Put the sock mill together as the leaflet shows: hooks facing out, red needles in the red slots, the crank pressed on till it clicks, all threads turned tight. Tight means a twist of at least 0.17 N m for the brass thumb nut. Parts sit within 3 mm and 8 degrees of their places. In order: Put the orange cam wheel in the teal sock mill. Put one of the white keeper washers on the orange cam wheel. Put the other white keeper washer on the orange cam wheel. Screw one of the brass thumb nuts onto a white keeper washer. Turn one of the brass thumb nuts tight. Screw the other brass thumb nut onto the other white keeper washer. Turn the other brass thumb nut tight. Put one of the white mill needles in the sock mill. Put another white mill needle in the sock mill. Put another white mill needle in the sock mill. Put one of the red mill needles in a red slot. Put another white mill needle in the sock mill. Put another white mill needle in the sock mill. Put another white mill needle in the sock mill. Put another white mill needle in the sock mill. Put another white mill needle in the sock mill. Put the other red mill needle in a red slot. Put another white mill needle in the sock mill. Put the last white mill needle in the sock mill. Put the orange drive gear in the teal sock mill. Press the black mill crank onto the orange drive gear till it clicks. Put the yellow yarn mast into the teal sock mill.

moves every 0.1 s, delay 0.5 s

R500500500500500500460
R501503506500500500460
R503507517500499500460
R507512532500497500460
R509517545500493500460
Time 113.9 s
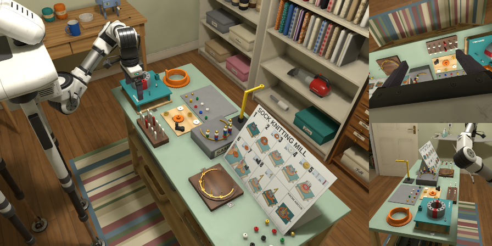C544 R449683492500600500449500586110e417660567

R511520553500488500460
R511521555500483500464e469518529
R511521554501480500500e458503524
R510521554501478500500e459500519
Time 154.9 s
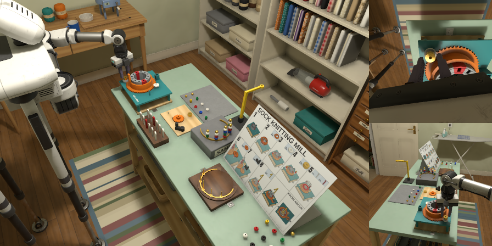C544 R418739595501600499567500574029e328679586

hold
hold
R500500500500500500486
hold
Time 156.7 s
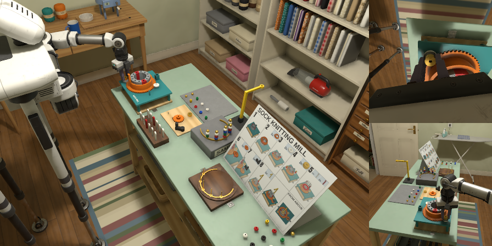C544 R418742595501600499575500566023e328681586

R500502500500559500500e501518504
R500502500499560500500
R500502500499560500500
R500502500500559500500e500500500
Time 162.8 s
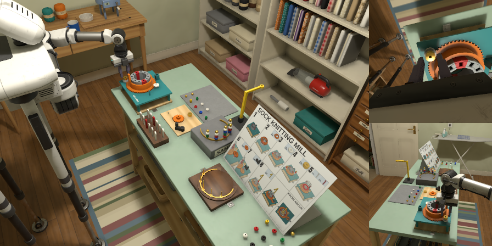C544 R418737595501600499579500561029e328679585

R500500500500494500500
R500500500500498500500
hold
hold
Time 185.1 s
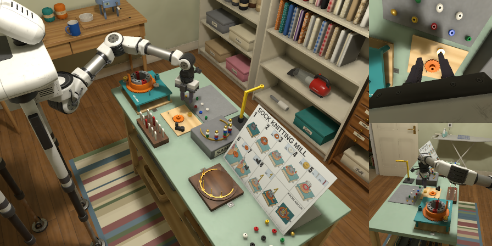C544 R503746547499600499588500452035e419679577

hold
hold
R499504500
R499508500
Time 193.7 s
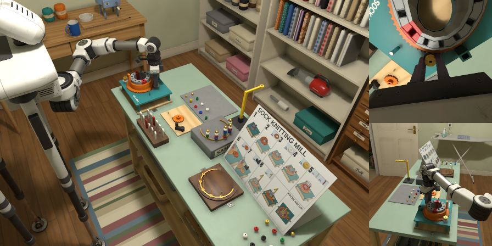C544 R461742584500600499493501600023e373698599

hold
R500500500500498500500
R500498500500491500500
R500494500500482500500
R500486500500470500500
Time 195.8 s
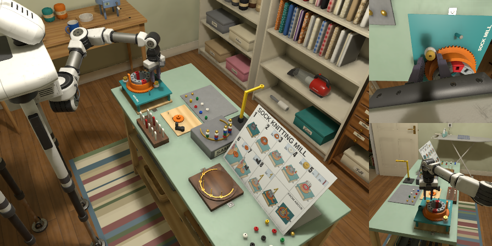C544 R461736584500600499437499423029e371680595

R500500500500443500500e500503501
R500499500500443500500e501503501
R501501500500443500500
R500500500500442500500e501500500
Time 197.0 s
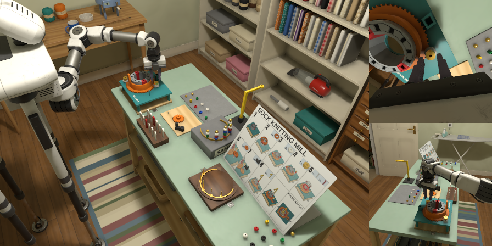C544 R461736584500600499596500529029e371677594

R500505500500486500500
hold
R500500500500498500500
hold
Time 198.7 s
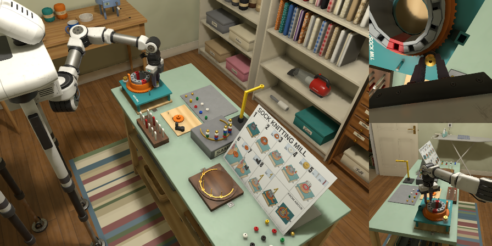C544 R461742584500600499544501590023e371676594

R500502499500556500500
R500502499500557500500
R500502499500557500500
R500502499500557500500
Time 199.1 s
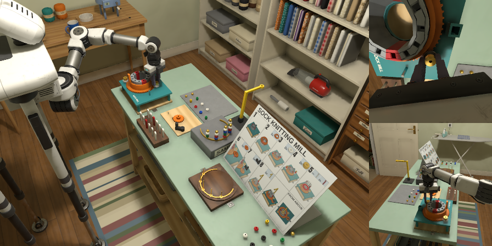C544 R461742584500600499573501569023e371679595

R500502499500557500500
R500502499500557500500
R499502499500557500500e500515503
R499502499500557500500
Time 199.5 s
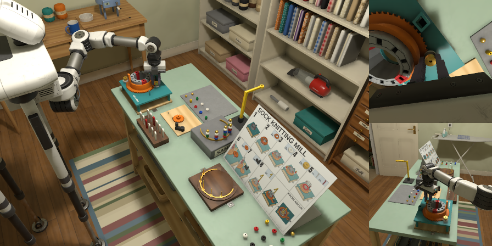C544 R461742584500600499600500493023e372685597

R499502499500556500500
R499502499500556501500
R499502499500557501500
R499502499499557501500
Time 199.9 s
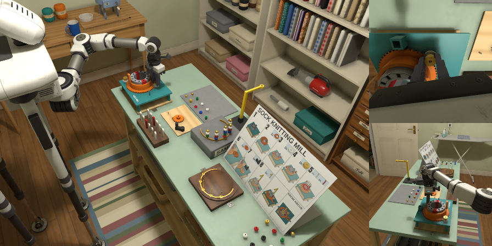C544 R461742584500600499561499421023e372690598

R499502499499557501500
R499502499499557500500
R500502499500557500500
R500502499500557501500e501494499
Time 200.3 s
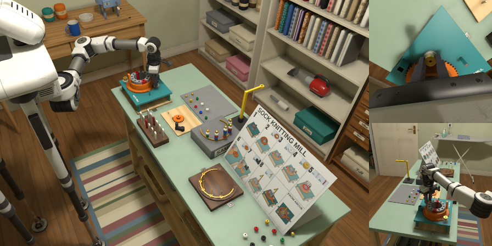C544 R461742584500600499482499402023e372694598

R500502499500557501500
R500502500500556500500
R500502500499556500500
R500502499500557500500
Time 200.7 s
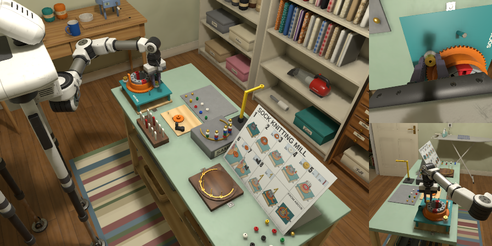C544 R461742584501600499414500449023e373698599

R500502499500555500500e500492499
R500502499500546500500
R500502499500535500500
R500502499500520501500
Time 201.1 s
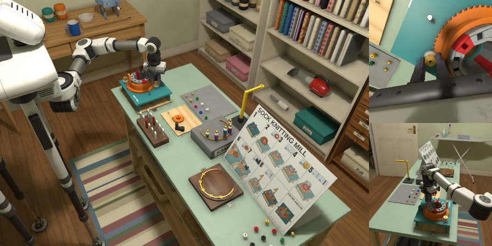C544 R461742584500600499404501530023e373697599

hold
hold
R500502499500500500510
R500502499500500500506
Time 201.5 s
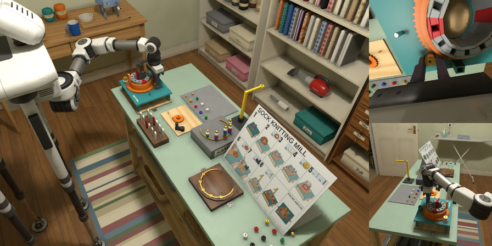C544 R461742584501600499452501588023e373696599

hold
hold
hold
hold
R500498500
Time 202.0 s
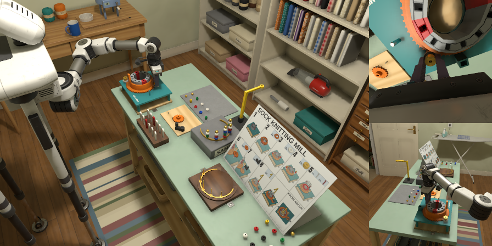C544 R461742584500600499469501595023e373697599

R500489500
R500481500500498500500
R500484500500490500500
R500491500500480500500
R500496501500465500500
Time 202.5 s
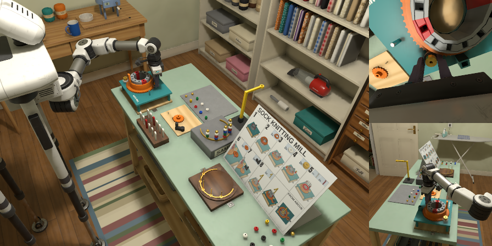C544 R461743584500600499469501595029e373697599

R500499501500453500500
R500500500500446500500e497487498
R500500500500443500500
R500500500500442500500
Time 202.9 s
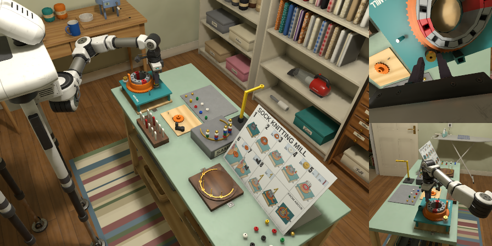C544 R461737584500600499463501593029e373694598

R500500500500442500500
R500500500500441500500
R500499500500441499500
R500499500500442500500
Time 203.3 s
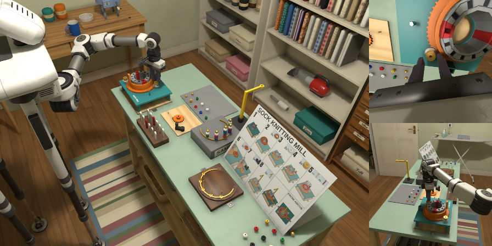C544 R461736584500600499415501553029e373690598

R500500500500442500500
R500500500500442500500e499494498
R500500500500442500500e499498499
R500500500500442500500
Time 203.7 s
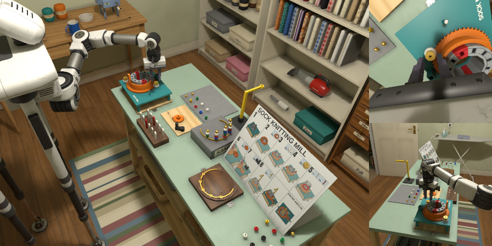C544 R461736584500600499405500469029e372684596

R500500500500442500500e500500500
R500499500500442499500
R500501501500442499500e500503501
R500500500500442500500e501503501
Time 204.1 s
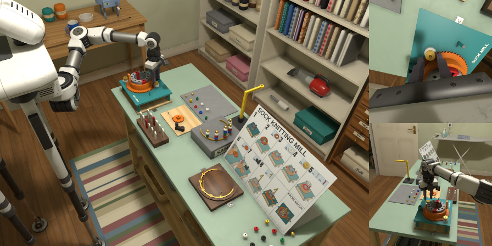C544 R461736584500600499462499408029e371679595

R500500500500442500500
R500499500500442500500e501501500
R500499500500442500500e501502501
R501501500500442500500e501497499
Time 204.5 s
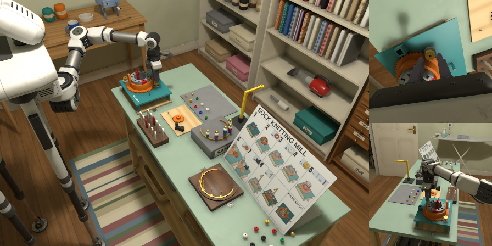C544 R461736584500600498545499411029e371678594

R500500500500444500500e501501500
R500500500500451500500
R500501501500460500500
R500506500500474500500
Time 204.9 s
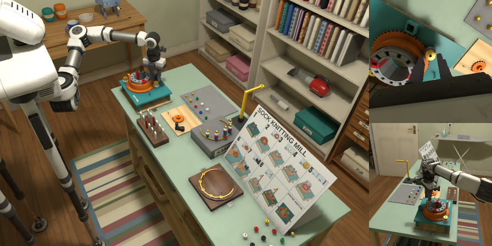C544 R461736584500600499597499476029e371678594

R499513500500486500500
R500516500500494500500
R500514500500498500500e501508503
R500508500e501508503
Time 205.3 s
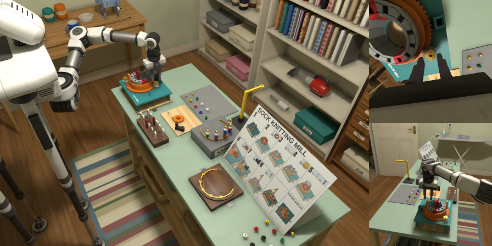C544 R461736584500600499584500554029e371678594

hold
hold
hold
R500500500500500500486
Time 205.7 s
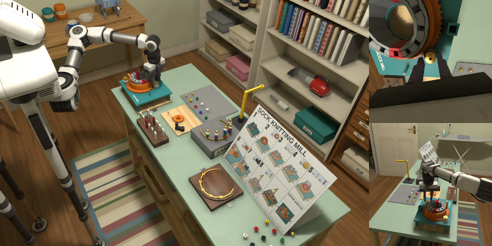C544 R461741584500600499567500574029e371677594

hold
hold
hold
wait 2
R500500500500507500500
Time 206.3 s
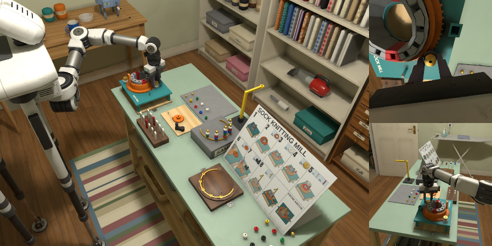C544 R461743584500600499567500575029e371679595

R500500500500519500500
R500500500500533500500
R500500499500546500500
R500501499500553501500
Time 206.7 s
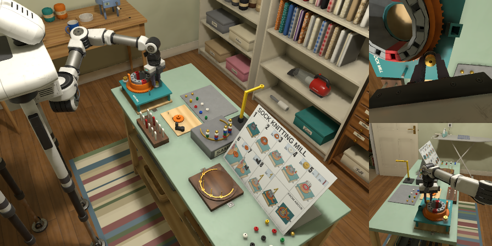C544 R461743584500600499567500575023e371679595

R500501499500555501500
R500501499500556500500
R500501499499556500500
R500501499500556501500e503514503
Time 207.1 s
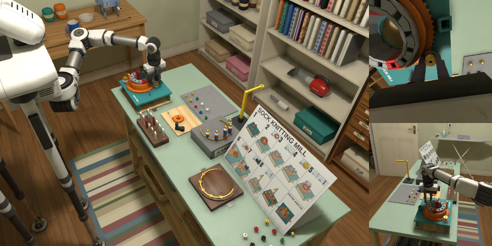C544 R461743584500600499589500546023e371681595

R500501499500556500500
R500501499499556500500
R499501499499556501500
R499501499500556500500
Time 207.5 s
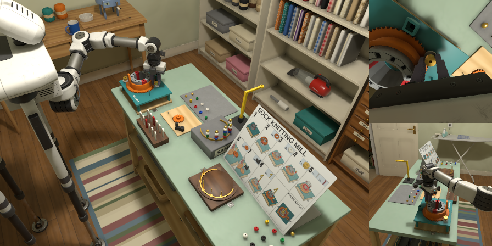C544 R461743584500600499594499467023e371686597

R499501499500556500500
R499501499499556501500
R499501499499556501500
R500501499500556500500e503511501
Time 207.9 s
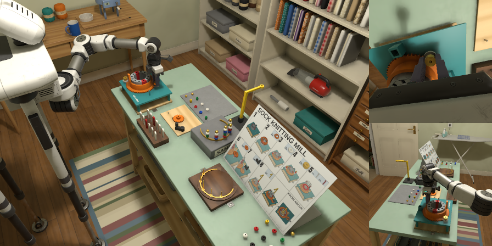C544 R461743584500600499539499408023e372691598

R499501499500556500500
R499501499499556500500
R500501499500556500500e499497500
R500501500500556500500e500491499
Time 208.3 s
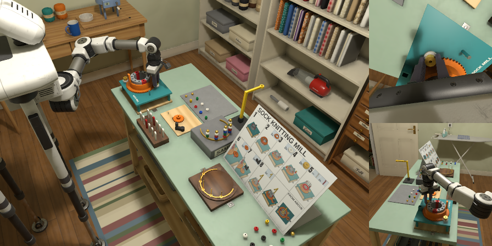C544 R461743584500600499458499409023e372695598

R500501500500556500500
R500501500500556500500
R500501499500556501500
R500501499500550501500
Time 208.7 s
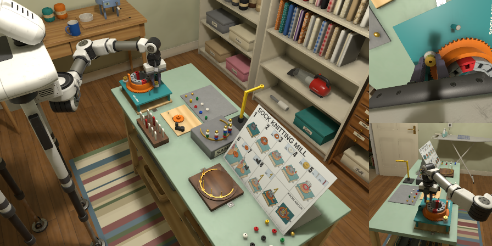C544 R461743584501600499405500470023e373698599

R500501499500540500500
R500501500500527500500e499498500
hold
R500501499500503500500
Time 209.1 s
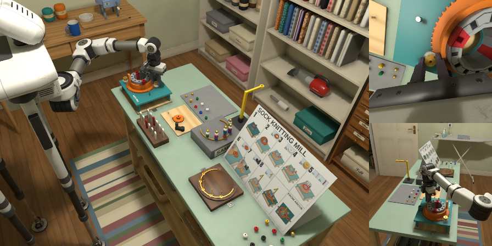C544 R461743584500600499413501550023e373697599

hold
hold
R500501499500499500510
R500501499500499500506
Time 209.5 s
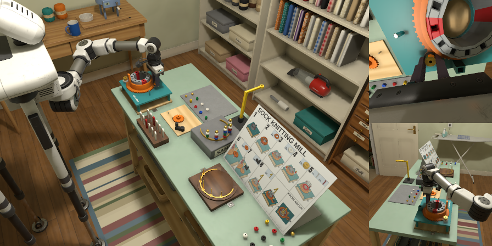C544 R461743584500600499449501586023e373698599

hold
hold
R500495501
R500485501
R500481500500496500500
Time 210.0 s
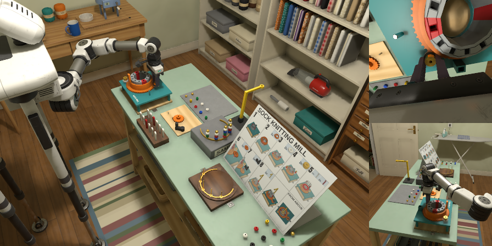C544 R461743584500600499450501586023e373698599

R500486499500488500500
R500494500500474500500
R500498500500459500500
R500499501500449500500
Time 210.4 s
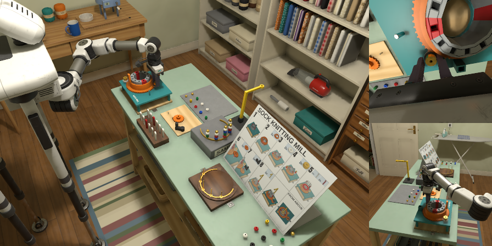C544 R461741584500600499449501586029e373698599

R500499501500445500500
R500500500500443500500
R500500500500443500500
R500500500500443500500
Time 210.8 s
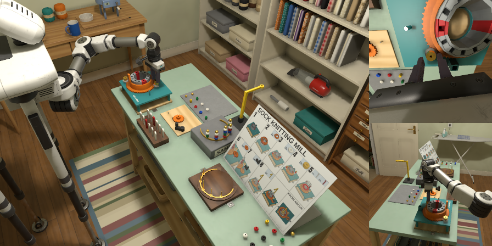C544 R461736584500600499428501569029e373694598

R500500500500442500500
R500500500500442500500e496484496
R501499500500442499500
R500499500500443500500
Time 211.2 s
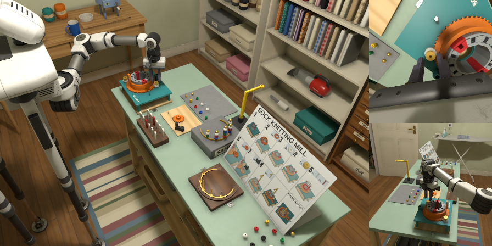C544 R461736584500600499400500494029e373689598

R500500500500443500500
R500500501500442500500e499497499
R500500500500442500500
R500500500500443500500e499497499
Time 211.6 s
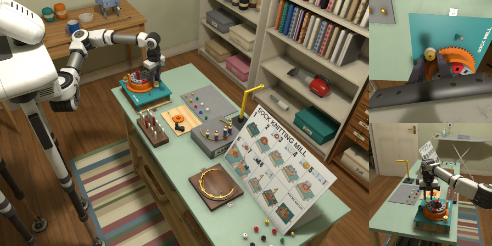C544 R461736584500600499439499421029e372683596

R500500500500443500500e500503501
R500500500500442500500
R500500500501442500500e500501500
R500499500501443500500e500503501
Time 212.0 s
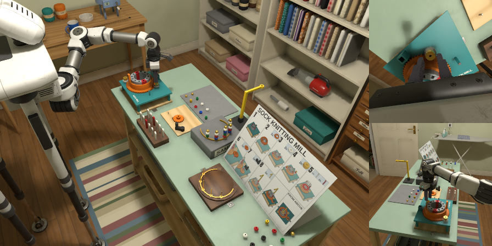C544 R461736584500600499520499402029e371679595

R500500500500444500500
R500500500500449500500e500497499
R500500500500457500500e500505502
R500504500500468500500
